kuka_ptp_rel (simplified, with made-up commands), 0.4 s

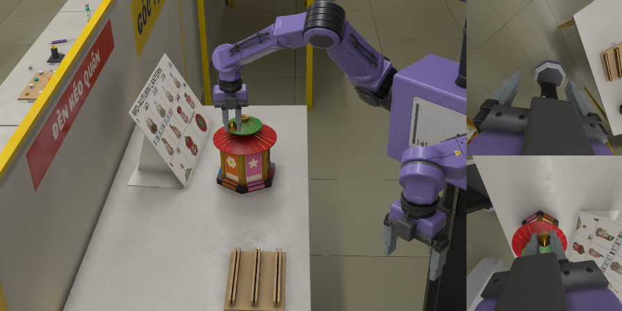R joints 141 1 -65 111 61 -68 -113, 308 -570 239, 1 0 -100, 73 -69 1, 24. L joints 144 25 38 90 -14 -90 62, 528 181 327, 0 0 -100, 0 -100 0, 94. Torso joints 815. Base. Camera 1454 718 1239, -56 -63 -54, -73 69 -5

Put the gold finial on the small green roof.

R: PTP_REL {A1 2.25, A2 5.03, A3 -8.02, A4 -0.61, A5 -1.65, A6 -1.67, A7 -1.31}
R: GRIP(19.6)
L: PTP_REL {A1 -0.08, A2 -0.02, A3 0.00, A4 -0.13, A5 0.03, A6 -0.05, A7 -0.05}
